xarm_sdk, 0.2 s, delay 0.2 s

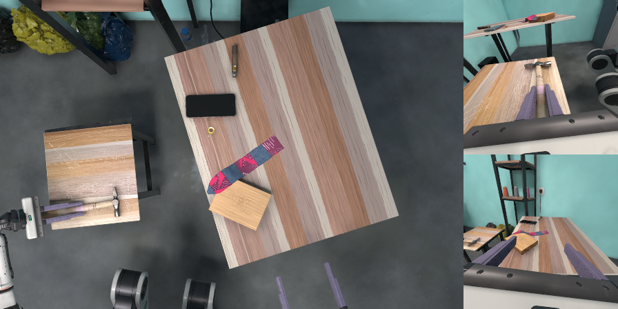R 382 -416 773, 87 40 -29, 39 -92 -11, 128. L 427 305 516, 28 -82 -49, -95 -32 0, 23. Camera 615 -193 1933, 5 2 -100, 15 -99 -1
right.set_servo_cartesian([382.1, -416.1, 772.7, -159.9, -72.0, 3.6])
right.set_gripper_position(850)
left.set_servo_cartesian([426.9, 304.8, 516.2, -179.9, -60.4, -71.6])
left.set_gripper_position(154)

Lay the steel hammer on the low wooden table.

right.set_servo_cartesian([382.3, -416.0, 772.8, -160.0, -72.0, 3.7])
left.set_servo_cartesian([427.0, 304.7, 521.8, -179.7, -60.0, -71.8])
left.set_gripper_position(3)
